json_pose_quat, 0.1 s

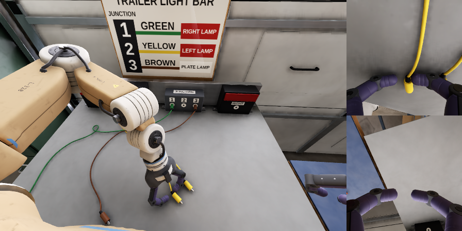R 283 -222 180, 17 0 -99, 0 100 0, 20, tips 0 -18 130, 0 18 130. L 221 78 0, -18 -33 -93, 88 -47 0, 20, tips 0 18 129, 0 -18 130. Base. Head 21 45. Camera 106 28 478, 66 25 -71, 36 -93 0
{"right": {"position": [0.283, -0.222, 0.180], "rotation": [0.085, -0.001, 0.996, 0.001], "gripper": 0.020, "thumb": [0.000, -0.018, 0.130], "index": [0.000, 0.018, 0.130]}, "left": {"position": [0.221, 0.078, 0.000], "rotation": [0.099, 0.842, 0.504, -0.164], "gripper": 0.020, "thumb": [0.000, 0.018, 0.129], "index": [0.000, -0.018, 0.130]}, "base": [0.000, 0.000, 0.000], "head": [0.363, 0.788]}

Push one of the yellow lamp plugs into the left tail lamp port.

{"left": {"position": [0.221, 0.078, -0.002], "rotation": [0.098, 0.843, 0.504, -0.164], "gripper": 0.015, "thumb": [0.000, 0.014, 0.130], "index": [0.000, -0.014, 0.131]}}
